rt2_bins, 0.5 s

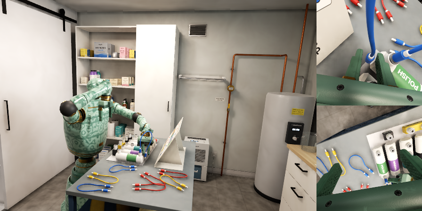R 344 -227 306, 0 0 -100, 0 100 0, 110. L 622 -160 70, 34 -68 -65, -82 -56 17, 25. Base. Camera 1085 -1408 642, -29 94 -17, 95 30 4

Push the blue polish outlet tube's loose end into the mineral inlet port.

0 128 128 128 128 128 128 0 126 130 137 131 131 135 254 128 128 128
